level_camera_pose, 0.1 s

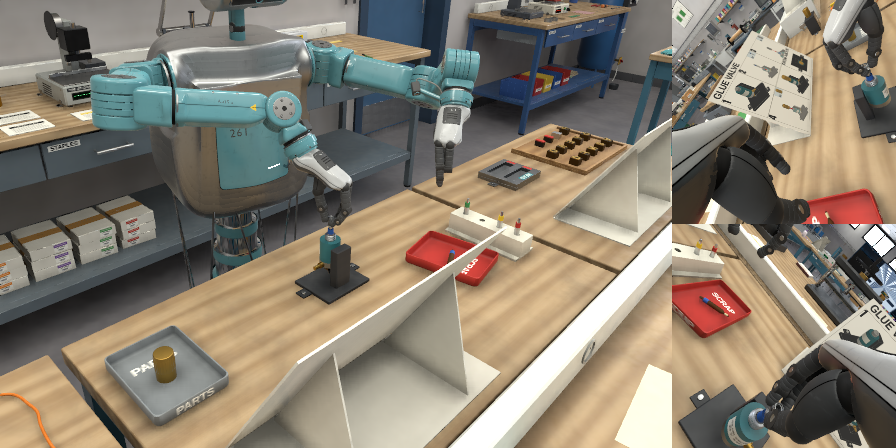R 8 511 955, 0 100 0, 87 0 -49, 4, tips 15 35 124, 24 53 126, 6 54 125. L 226 451 1041, 0 100 0, 17 0 99, 20, tips 15 -22 124, 15 -71 126, 7 -43 74. Base. Camera 660, 2 48 88, 100 -3 0
R502628489500600500587500451004t500500500i500500500m500500500 L557613510500600500517500599020t500500500i500500500m500500500 B500500500

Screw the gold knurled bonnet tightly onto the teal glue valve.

R502629489500600500587500451000t501504499i499498499m500498499
